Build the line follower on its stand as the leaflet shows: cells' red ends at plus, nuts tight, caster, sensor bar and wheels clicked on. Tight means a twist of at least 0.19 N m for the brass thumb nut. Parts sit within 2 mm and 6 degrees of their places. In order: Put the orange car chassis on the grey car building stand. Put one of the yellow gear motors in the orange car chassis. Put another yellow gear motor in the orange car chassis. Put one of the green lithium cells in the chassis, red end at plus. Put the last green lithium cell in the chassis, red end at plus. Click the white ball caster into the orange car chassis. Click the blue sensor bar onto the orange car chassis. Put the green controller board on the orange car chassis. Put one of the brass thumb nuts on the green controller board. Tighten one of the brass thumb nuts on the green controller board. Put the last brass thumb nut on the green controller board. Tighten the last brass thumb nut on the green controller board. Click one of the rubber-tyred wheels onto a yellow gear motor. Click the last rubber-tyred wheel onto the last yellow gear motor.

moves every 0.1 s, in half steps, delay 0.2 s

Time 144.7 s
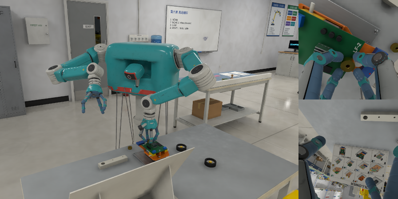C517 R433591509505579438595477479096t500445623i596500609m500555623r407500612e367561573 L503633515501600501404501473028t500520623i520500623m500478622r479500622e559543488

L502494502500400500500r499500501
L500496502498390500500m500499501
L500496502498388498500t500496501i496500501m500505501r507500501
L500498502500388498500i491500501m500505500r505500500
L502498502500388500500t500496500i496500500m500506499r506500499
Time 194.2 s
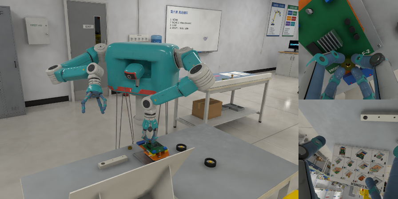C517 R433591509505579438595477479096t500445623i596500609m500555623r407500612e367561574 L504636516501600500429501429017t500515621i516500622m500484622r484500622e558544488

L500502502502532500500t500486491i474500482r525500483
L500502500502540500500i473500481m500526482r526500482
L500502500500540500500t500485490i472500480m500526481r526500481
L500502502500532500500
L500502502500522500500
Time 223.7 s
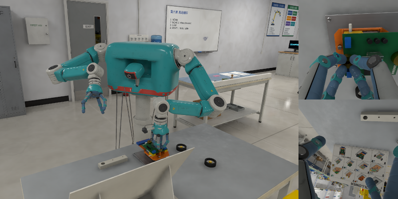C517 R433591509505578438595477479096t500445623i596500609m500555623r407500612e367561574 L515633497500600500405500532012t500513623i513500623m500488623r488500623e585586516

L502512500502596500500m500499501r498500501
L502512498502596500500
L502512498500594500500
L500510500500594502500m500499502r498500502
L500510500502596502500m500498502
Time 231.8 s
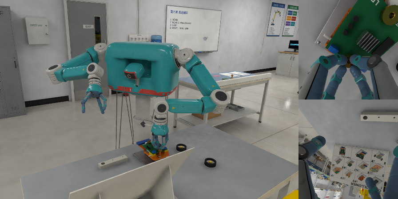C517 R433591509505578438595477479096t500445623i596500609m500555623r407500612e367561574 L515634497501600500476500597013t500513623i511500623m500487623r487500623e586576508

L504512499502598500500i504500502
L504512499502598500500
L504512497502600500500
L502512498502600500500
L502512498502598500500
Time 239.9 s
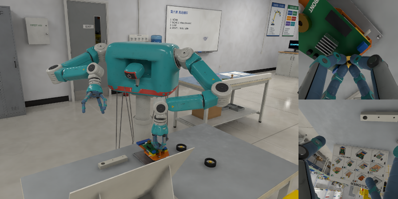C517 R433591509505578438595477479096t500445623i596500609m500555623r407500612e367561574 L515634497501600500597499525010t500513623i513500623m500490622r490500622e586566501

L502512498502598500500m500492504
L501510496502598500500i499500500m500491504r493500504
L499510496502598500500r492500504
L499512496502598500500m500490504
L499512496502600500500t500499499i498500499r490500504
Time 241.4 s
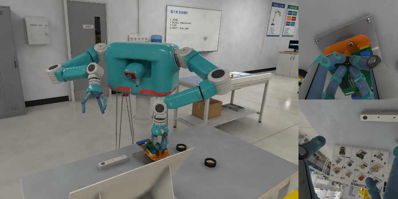C517 R433591509505578438595477479096t500445623i596500609m500555623r407500612e367561574 L515634497501600500424501435013t500513623i514500624m500486623r488500623e580549493

L502510498500556500500r490500503
Li494500497r505500498
Li494500497m500493504r509500497
Lm500494504r509500497
L502498500500500500500i493500496
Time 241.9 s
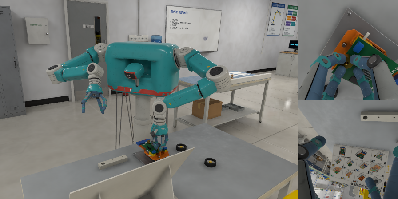C517 R433591509505578438595477479096t500445623i596500609m500555623r407500612e367561574 L515634497501600500407501463015t500513623i514500624m500485623r483500625e578547492

L502492498500502502500
L504488499500490502500i498500499m500495503
L504490501498448500500i503500501m500498501
L503494504498406500500i504500502m500504497
L500496502498386500500i504500502m500507496
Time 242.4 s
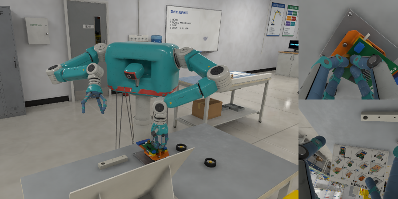C517 R433591509505579438595477479096t500445623i596500609m500555623r407500612e367561574 L515633497501600500420501441019t500513623i510500621m500480627r487500624e580546493

L500496500498380500500
L500496502498380500500
L502498502498380500500
L502498502498380500500
L500496502500382500500
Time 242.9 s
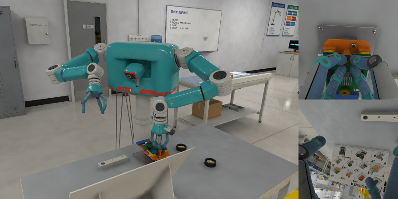C517 R433591509505579438595477479096t500445623i596500609m500555623r407500612e367561574 L516633496501600500517500401013t500513623i513500623m500487623r487500624e583553495

L500496502500382500500
L500498502498380500500
L500498502498380498500
L500496502498382498500e504522509
L500496502498382500500
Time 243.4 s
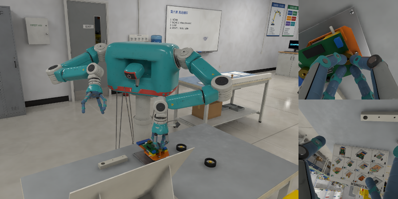C517 R433591509505579438595477479096t500445623i596500609m500555623r407500612e367561574 L516633497502600500596499471013t500513623i513500623m500487623r487500624e585560499

L500498502498380500500
L502498502498380500500
L502496502498380500500
L500496502498380500500
L500498502498380500500
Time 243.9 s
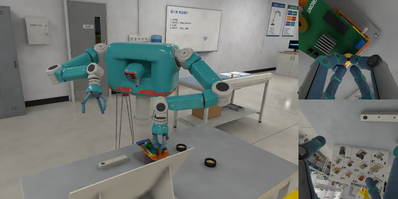C517 R433591509505579438595477479096t500445623i596500609m500555623r407500612e367561574 L516632497501600500576499565013t500513623i513500623m500487623r487500624e587568503

L500498502498382500500e502528518
L502496502498382500500
L502496500500380500500
L500498502500380500500
L500498502498382498500
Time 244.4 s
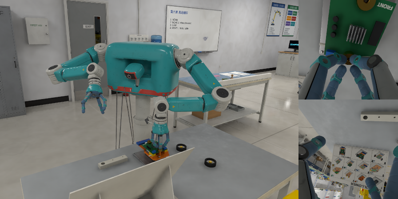C517 R433591509505579438595477479096t500445623i596500609m500555623r407500612e367561574 L516633496501600501465499594013t500513623i513500623m500487623r487500624e587576508

L500498502498382498500
L500496502498380498500e492536528
L502500502498392498500
L502508502498436500500
L500514502500478500500
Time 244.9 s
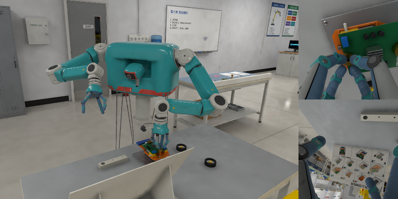C517 R433591509505579438595477479096t500445623i596500609m500555623r407500612e367561574 L516633496501600501403501524013t500513623i513500623m500487623r487500624e585586516

L500510502500496500500
hold
hold
L500506500500510500500i499500500
L500508500500544500500
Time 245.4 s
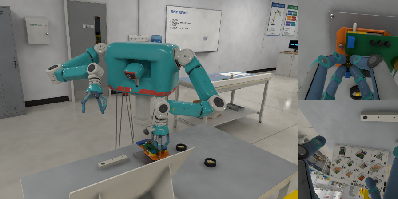C517 R433591509505578438595477479096t500445623i596500609m500555623r407500612e367561574 L516634497500600501401500514013t500513623i513500623m500487623r488500622e585588518

L500510500500580500500
L500510500500596500500
L500510500502600500500r499500502
L500512500502600500500i499500500
L500512500502598500500
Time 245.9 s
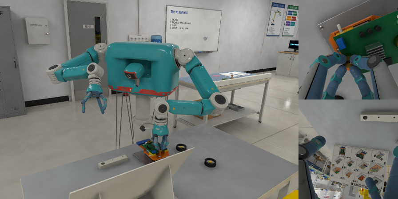C517 R433591509505578438595477479096t500445623i596500609m500555623r407500612e367561574 L516634497501600500430500571013t500513623i513500623m500487623r487500622e586582512

L502512500502598502500i499500500
L502512500502600502500
L502512500502600500500
L502510500502598500500r499500503
L502512500502598500500
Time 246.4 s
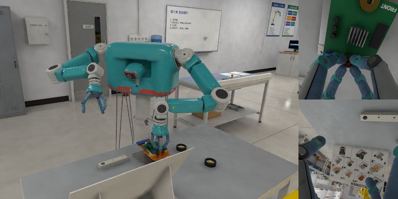C517 R433591509505578438595477479096t500445623i596500609m500555623r407500612e367561574 L516634497501600500513499599013t500513623i513500623m500487623r488500622e587574507

L502512500502598502500
L502512500502600502500i498500499
L500512500502600500500i497500499
L500512500502598500500r496500503
L500512500502598502500i496500499
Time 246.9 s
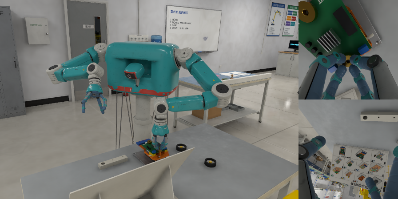C517 R433591509505578438595477479096t500445623i596500609m500555623r407500612e367561574 L516634497502600500585499552013t500513623i515500624m500487623r489500623e586567502

L502512502504600501500i495500499r495500503
L502512502502600500500i495500498r494500503
L502512502502598500500i494500498
L502512500502598500500r493500503
L504512499502598498500i493500498
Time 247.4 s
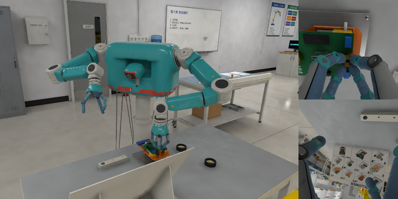C517 R433591509505578438595477479096t500445623i596500609m500555623r407500612e367561574 L516634497500600500591499458013t500513623i515500624m500487623r490500623e585561499

L504510499502600498500r492500503
L504512499502600500500i493500497
L504512497502598500500i493500497r492500503
L504512497502598500500i493500497r491500504
L502510498502600500500i492500497
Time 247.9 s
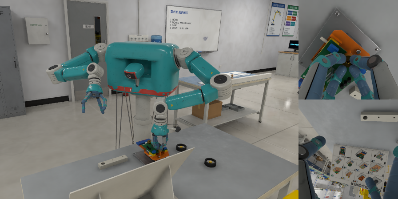C517 R433591509505578438595477479096t500445623i596500609m500555623r407500612e367561574 L516634497501600500524500403013t500513623i514500624m500486623r489500622e583556496

L502512498500600500500m500501500
L502512498500600500500
L502512498502600500500m500503500r490500505
L502510498502600500500i491500496m500503499
L504512499500600500500m500504499
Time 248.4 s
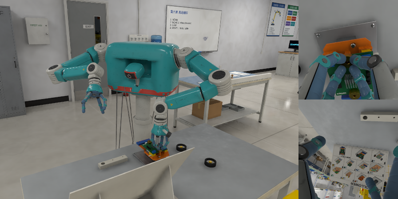C517 R433591509505578438595477479096t500445623i596500609m500555623r407500612e367561574 L516634497501600500446501416014t500513623i514500624m500485624r489500622e581550494

L504512499500594500500
L504512499500562500500m500506498r489500504
L504512499500526500500i491500496
L506512499500508500500m500507498
Lm500508498r489500505
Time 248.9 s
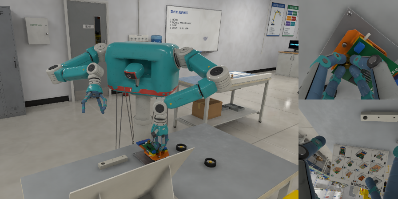C517 R433591509505578438595477479096t500445623i596500609m500555623r407500612e367561574 L515634497500600500407500463015t500513623i514500624m500484624r488500623e579547492

Li491500496r489500505
L500498500500500500500i491500495m500509497
L502492500500502498500i490500495r488500505
L502486500502498498500t500503500i498500497m500506496r485500503
L502486502500462498500t500509500i513500502m500496498r483500501
L502492502498418500500i516500503m500489500r497500497
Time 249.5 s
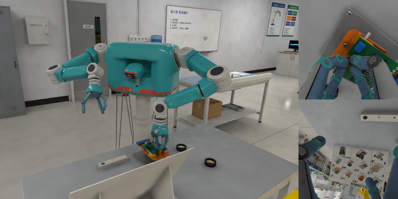C517 R433591508505579438595477479096t500445623i596500609m500555623r407500612e367561574 L516634497501600501407502464010t500513623i506500620m500489623r481500626e579546492

L505496503498394500500i513500503m500489502r503500497
L504498501498390500500i507500502
L500498500498390500500r504500499
L500496502500394500500
L502496502500430498500
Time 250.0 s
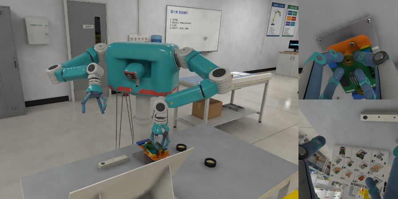C517 R433591508505579438595477479096t500445623i596500609m500555623r407500612e367561574 L516633496501600501472501404029t500522623i521500623m500479623r477500624e582550494

L502498502500472500500
hold
hold
L499500504
L497504505500498500500
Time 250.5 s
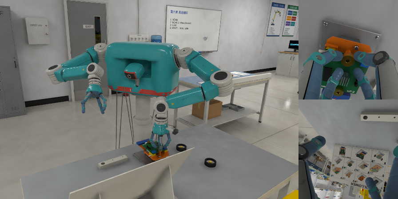C517 R433591509505579438595477479096t500445623i596500609m500555623r407500612e367561574 L516633497501600501503501400029t500522623i521500623m500479623r478500624e583552495

L497510505
L498512502
L500510502
L502506502
hold
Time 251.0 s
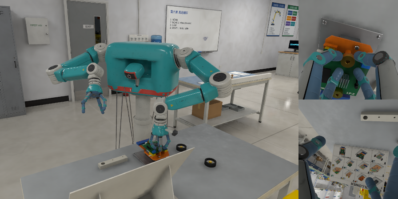C517 R433591509505579438595477479096t500445623i596500609m500555623r407500612e367561574 L516635497501600501504501400029t500522623i521500623m500479623r478500624e582554495

L500498502
Lt500496500i496500500m500504500r505500499
Lt500489500i489500500m500510500r511500499
Lt500495498i492500496m500509496r509500496
Lt500489494i481500490m500518490r518500490
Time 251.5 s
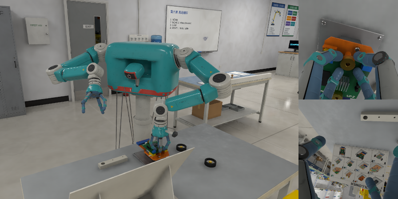C517 R433591509505579438595477479096t500445623i596500609m500555623r407500612e367561574 L516636497501600501504501400023t500518623i519500624m500482624r482500623e582555496

Lt500487491i478500486m500522486r521500487
Lm500520489
L500496500500504500500t500488493i479500488m500519489r519500489
L500494500500516500500
L500494502500530500500
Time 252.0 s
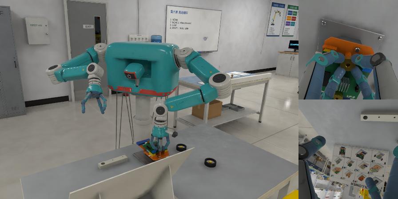C517 R433591508505579438595477479096t500445623i596500609m500555623r407500612e367561574 L516637497501600502503502400018t500516622i517500622m500484622r484500622e582555496

L500494502500536500500
L500494500500538500500t500486492i477500486m500522486r522500487
L500494500500540500500t500484491i475500484m500525484r524500485
L500494500498540500500t500482489i472500481m500528481r526500482
L500496500498540500500r526500483
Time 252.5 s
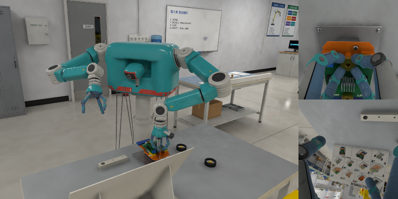C517 R433591509505579438595477479096t500445623i596500609m500555623r407500612e367561574 L516636497501600501469502405019t500516622i517500622m500484622r486500621e581553495

L502494500500538500500r524500484
L502494500500524500500
hold
hold
L504494497500502500500t500487493i477500487m501521488r518500490
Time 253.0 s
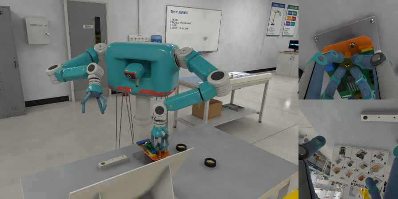C517 R433591509505579438595477479096t500445623i596500609m500555623r407500612e367561574 L515637498501600501450502413017t500516621i518500622m500485622r487500621e580552494

Lt500495498i491500497m500508497r506500497
Lt500501500i501500500m500499500r499500500
Lt500502500i502500500m500498500r498500500
Lt500503499i503500499m500497499r497500499
Lr498500499
Lt500501500i502500500
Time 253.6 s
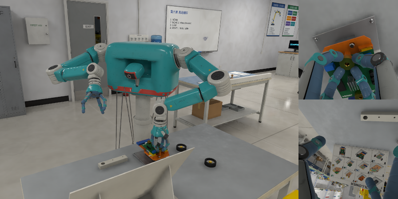C517 R433591509505579438595477479096t500445623i596500609m500555623r407500612e367561574 L516636497501600501449502414024t500518622i520500623m500481623r484500622e580551494

hold
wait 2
L500496502
L498488502
L501478504498498500500
L511470504494490501500t500502501m500498501r497500501
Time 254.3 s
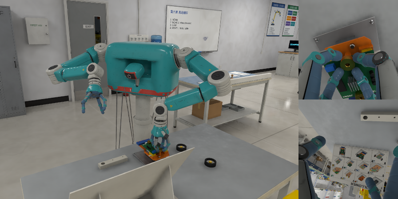C517 R433591508505579438595477479096t500445623i596500609m500555623r407500612e367561574 L516635497501600501449501414025t500519621i522500623m500480622r482500621e581551494

L523468503489478504500t500503501i501500500m500497501r496500502
L544476503482462510500t500503501r495500502
L564488505474446513500t500504500i503500500m500496500r494500501
L581498506469434519500t500504501
L591504504470426523500t500505500i504500500m500495500r495500500
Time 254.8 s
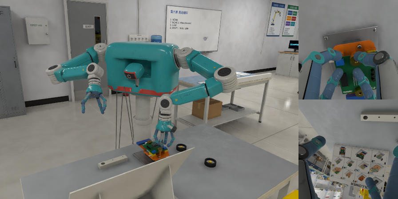C517 R433591508505579438595477479096t500445623i596500609m500555623r407500612e367561574 L524630497497599487475487404032t500522622i523500623m500477623r478500623e592548499

L598504502479420525500t500509500i509500500m500491500r491500500
L604502501486416523500t500504500i504500500m500495500r495500500
L608504500497412523500t500510500i511500500m500489500r489500500
L608504500505412524500t500504500i505500500m500495500r495500500
L606508499515414525500t500512500i512500500m500488500r488500500
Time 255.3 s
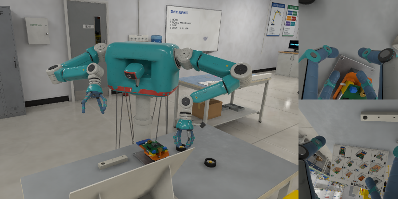C517 R433591509505579438595477479096t500445623i596500609m500555623r407500612e367561574 L551632497495594467550474418049t500531623i531500623m500469623r469500623e615543517

L602512497526418527500t500510500i511500500m500489500r489500500
L593514497530426526500i509500500m500491500r491500500
L579514498530436525500
L556510497522454518500
L536504497514470509500
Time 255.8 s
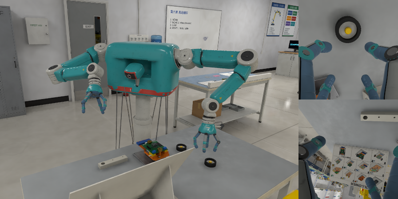C517 R433591509505579438595477479096t500445623i596500609m500555623r407500612e367561574 L578636497490599487597506476075t500544623i544500623m500456623r456500623e623529528

L518500500509486504500
hold
L500496502500500500500
hold
hold
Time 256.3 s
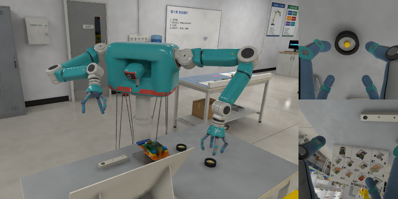C517 R433591509505579438595477479096t500445623i596500609m500555623r407500612e367561574 L581637497488599491598510485075t500544623i545500623m500456623r456500623e624527529

hold
hold
L500498502
hold
L500498502
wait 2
L498510502
L498526502
L498544502
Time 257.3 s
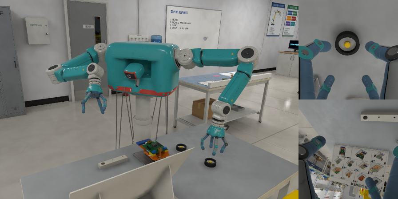C517 R433591509505579438595477479096t500445623i596500609m500555623r407500612e367561574 L581639497488599491598510485075t500544623i545500623m500456623r456500623e624528529

L496554503
L496552503e491546486
L500544502e491534487
L500528500
L500516502
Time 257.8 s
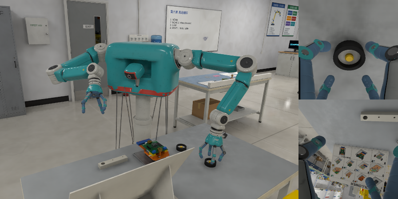C517 R433591509505579438595477479096t500445623i596500609m500555623r407500612e367561574 L580652497488599491598510485075t500544623i545500623m500456623r456500623e622539525

L500506502
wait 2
Lt500496500i496500500m500504500r504500500
Lt500488500i488500500m500512500r512500500
L500498500t500488500i488500500
Lt500488500i488500500m500512500r512500500
